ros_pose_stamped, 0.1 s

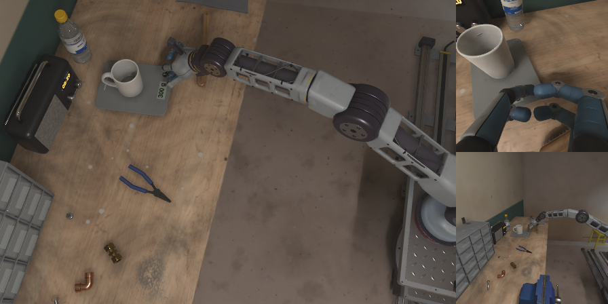R 1219 -223 79, 68 -17 -71, -24 -97 0, 0, tips 1 -1 146, 18 11 110, -18 10 111, -18 -10 110. Base. Camera 906 406 1247, 6 -33 -94, -97 -23 2
pose: {position: {x: 1.2185, y: -0.2231, z: 0.0793}, orientation: {x: 0.919, y: -0.113, z: 0.376, w: 0.045}}
gripper: {position: 0.0000}
thumb: {thumb_x: 0.0005, thumb_y: -0.0009, thumb_z: 0.1457}
index: {index_x: 0.0184, index_y: 0.0113, index_z: 0.1102}
middle: {middle_x: -0.0184, middle_y: 0.0103, middle_z: 0.1114}
ring: {ring_x: -0.0184, ring_y: -0.0100, ring_z: 0.1101}
base: {forward: 0.0000, left: 0.0000, turn_left: 0.000}

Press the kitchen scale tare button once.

pose: {position: {x: 1.2185, y: -0.2231, z: 0.0783}, orientation: {x: 0.919, y: -0.113, z: 0.376, w: 0.045}}
thumb: {thumb_x: 0.0005, thumb_y: 0.0001, thumb_z: 0.1457}
index: {index_x: 0.0184, index_y: 0.0120, index_z: 0.1102}
middle: {middle_x: -0.0184, middle_y: 0.0117, middle_z: 0.1083}
ring: {ring_x: -0.0184, ring_y: -0.0109, ring_z: 0.1083}
